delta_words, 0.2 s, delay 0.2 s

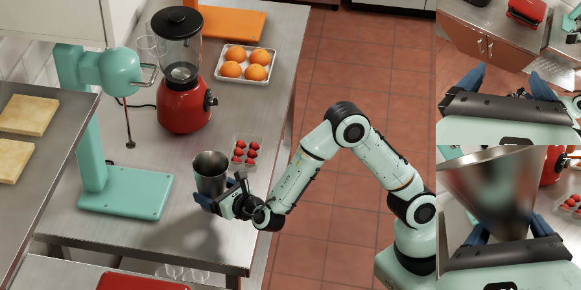R -53 1459 1288, -66 29 70, 73 0 69, 79. L 443 1256 718, -75 66 8, 2 -10 100, 94. Camera 1545, -2 71 71, 100 2 0

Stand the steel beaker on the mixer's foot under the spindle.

R left 110 away 29 ccw 14 close 10 L right 0
